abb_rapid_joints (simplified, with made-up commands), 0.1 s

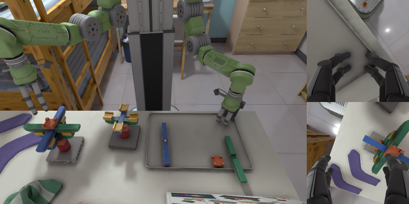R joints 35 -6 85 34 118 150 60, 447 -455 226, 0 1 -100, 92 39 0, 126, tips 18 -74 147, 18 74 147, -18 74 147, -18 -74 147. L joints 19 -12 39 73 137 124 70, 439 317 19, 0 -1 -100, -67 74 -1, 34, tips 19 25 147, 18 -25 147, -18 -25 146, -18 24 146. Torso joints 727. Base. Camera 1000 -44 688, -73 3 -69, 6 100 -3
T_ROB_R: MoveAbsJ [35.2,-6.3,85.5,34.4,118.3,150.2,60.2], v10, fine, tool0;
T_ROB_R: g_MoveTo 126.1;
T_ROB_R: Set_thumb [18.4,-73.8,146.7];
T_ROB_R: Set_index [18.4,73.7,146.7];
T_ROB_R: Set_middle [-18.4,73.7,146.7];
T_ROB_R: Set_ring [-18.4,-73.7,146.7];
T_ROB_L: MoveAbsJ [18.8,-12.4,38.8,73.5,137.2,124.0,70.2], v10, fine, tool0;
T_ROB_L: g_MoveTo 34.2;
T_ROB_L: Set_thumb [18.8,25.0,146.5];
T_ROB_L: Set_index [18.4,-25.2,146.8];
T_ROB_L: Set_middle [-18.4,-24.9,146.5];
T_ROB_L: Set_ring [-18.4,24.1,146.4];
Set_torso [727.1];
Set_base [0.0,0.0,0.0];

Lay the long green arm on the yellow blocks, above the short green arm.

T_ROB_R: Set_index [18.4,73.6,146.7];
T_ROB_R: Set_middle [-18.4,73.6,146.7];
T_ROB_L: MoveAbsJ [21.0,-13.1,39.2,73.7,136.8,124.1,67.9], v100, fine, tool0;
T_ROB_L: g_MoveTo 32.8;
T_ROB_L: Set_thumb [18.8,25.2,146.6];
T_ROB_L: Set_index [18.4,-23.4,147.2];
T_ROB_L: Set_middle [-18.4,-24.8,146.5];
T_ROB_L: Set_ring [-18.4,25.8,147.1];
